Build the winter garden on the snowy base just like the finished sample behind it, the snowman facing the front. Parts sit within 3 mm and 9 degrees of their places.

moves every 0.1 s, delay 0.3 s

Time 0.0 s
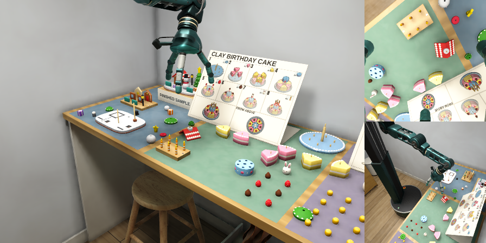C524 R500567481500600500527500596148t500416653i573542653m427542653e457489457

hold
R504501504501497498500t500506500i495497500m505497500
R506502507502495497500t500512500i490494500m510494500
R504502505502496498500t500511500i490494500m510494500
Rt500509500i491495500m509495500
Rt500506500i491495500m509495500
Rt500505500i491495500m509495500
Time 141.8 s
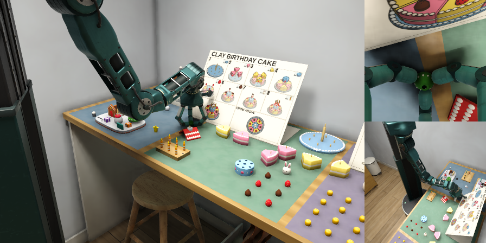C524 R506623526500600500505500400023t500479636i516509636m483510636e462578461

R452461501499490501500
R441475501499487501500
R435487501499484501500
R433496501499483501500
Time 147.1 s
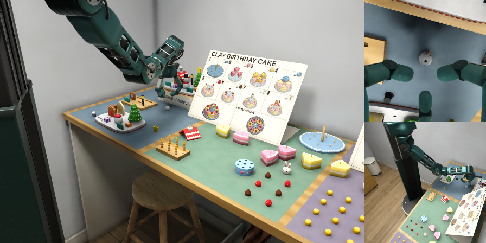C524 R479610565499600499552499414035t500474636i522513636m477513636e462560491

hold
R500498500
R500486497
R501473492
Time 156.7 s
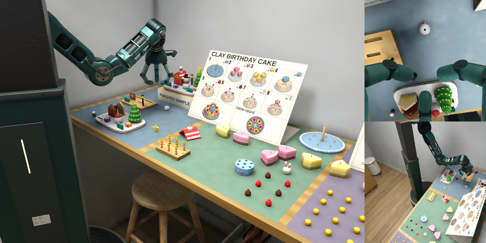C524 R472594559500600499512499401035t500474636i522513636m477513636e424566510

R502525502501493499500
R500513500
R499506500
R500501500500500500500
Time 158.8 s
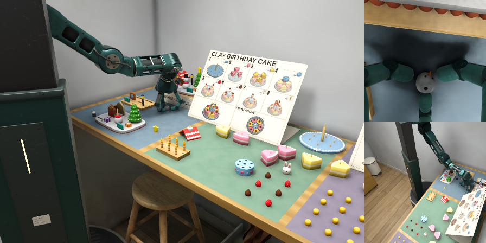C524 R479626565500600500540500408030t500477636i520512636m480512637e431557514

Rt500500499i496498498m504498498
Rm504498497
Rt500502499i496497498m504497498
hold
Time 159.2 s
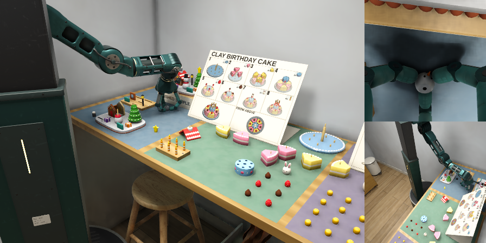C524 R479626565500600500540500408022t500480637i517510637m483510637e431557514

hold
R500498500
R500494500e500494500
R500487500e500487500
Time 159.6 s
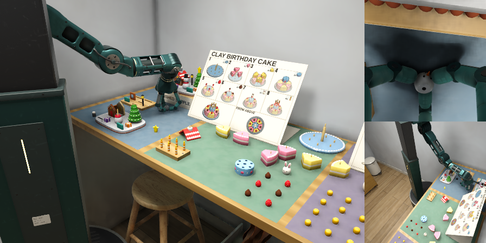C524 R479626565500600500540500408021t500479636i516509636m484509636e431557514

R500481500e500481500
R500476499e499480499
R500475499e499480499
R500476500e499480500
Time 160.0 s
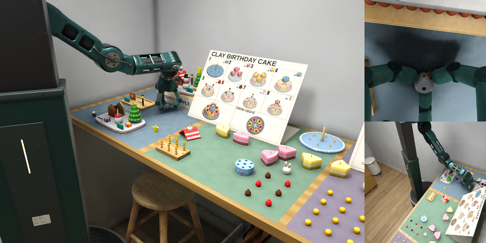C524 R479623565500600500540500408021t500479636i516509636m484509637e431555514

R499480500e500480500
R500481500e500479500
R500480500e500479500
R500479500e500479500
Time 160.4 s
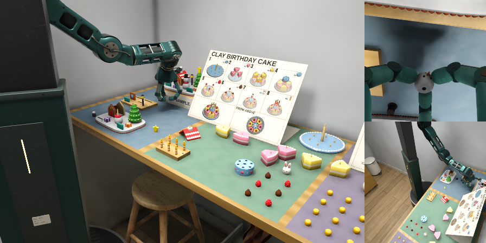C524 R480613565500600500540500408021t500479636i516509636m484509637e431546514

R499478500e500479500
R500479500e500479500
R500479500e500480500
R500480500e500480500
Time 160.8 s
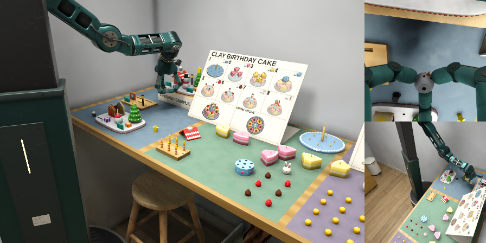C524 R479603565500600500540500408021t500479636i516509636m484509637e431535514

R500480500e500479500
R500481500e500479500
R500485500e501479501
R500491500e501484501
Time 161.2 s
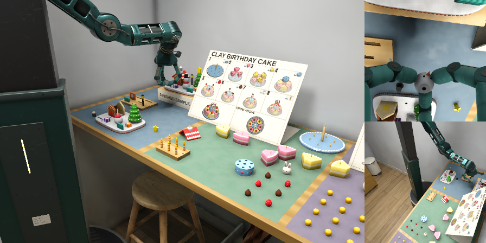C524 R479595565500600500540500408021t500479636i516509636m484509637e431528514

hold
hold
hold
hold
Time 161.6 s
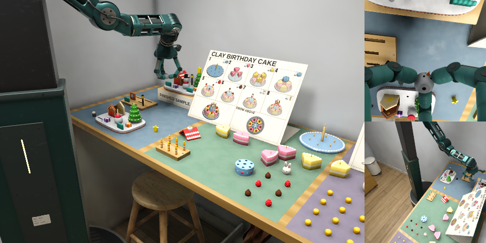C524 R480589565500600500540500408021t500479636i516509636m484509637e431520514

hold
R492500493500492500500
R485500486500483500500
R480500481500472500500
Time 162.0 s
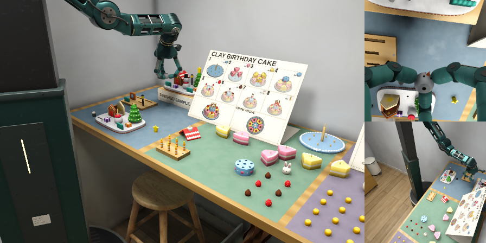C524 R480588565500600500540500408021t500479636i516509636m484509637e431520514

R479499481500464498500
R490501489502462492500
R502503499505463486500
R509503505505463482500
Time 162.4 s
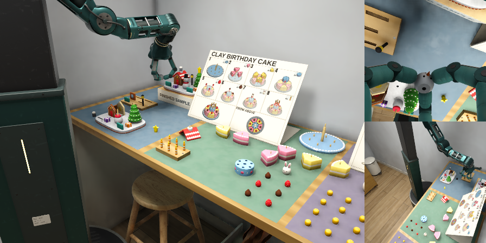C524 R473588559501600500566500425021t500479636i516509636m484509637e428524512

R511503507503464480500
R510502507501464480500
R507501505499463480500
R503500501496463481500
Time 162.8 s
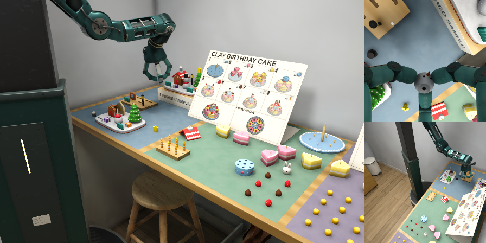C524 R475590559520597512594484471021t500479636i516509636m484509637e424528511

R499500497493463483500
R496500495490462485500
R493500492488462487500
R490499489486462489500
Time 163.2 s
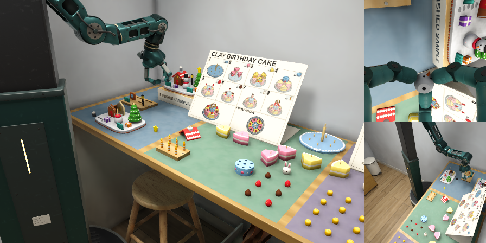C524 R477590560538589527584455530021t500479636i516509636m484509637e417533510

R489499486485462489500
R487499485484463490500
R484499482482463492500
R479499479481463494500
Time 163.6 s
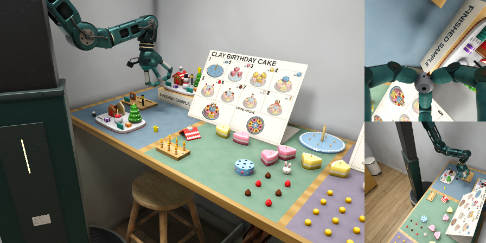C524 R475590556537587532550453573021t500479636i516509636m484509637e412536509

R473501476480464496500
R463504470480464500500t500501500
R455508466480466503500
R451514463482470507500
